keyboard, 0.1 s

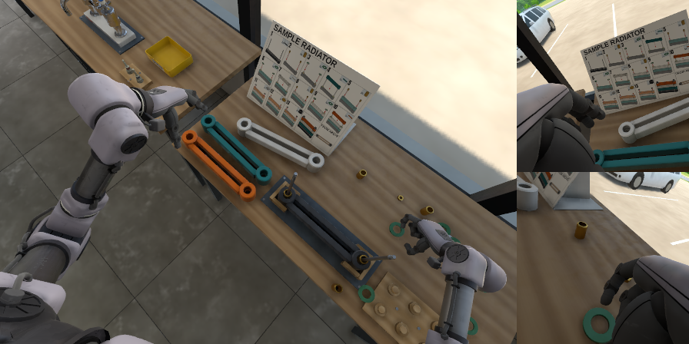R 465 818 99, -27 96 -1, 11 4 99, 28, tips 15 16 110, 23 75 110, 5 43 74, -11 40 65, -27 38 59. L -170 533 333, 18 98 -8, -39 0 -92, 96, tips 15 12 123, 26 -105 124, 5 -106 125, -16 -106 122, -40 -102 103. Base. Head 23 69. Camera 869, 0 93 36, 100 0 0

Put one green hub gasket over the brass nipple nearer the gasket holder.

R> z2
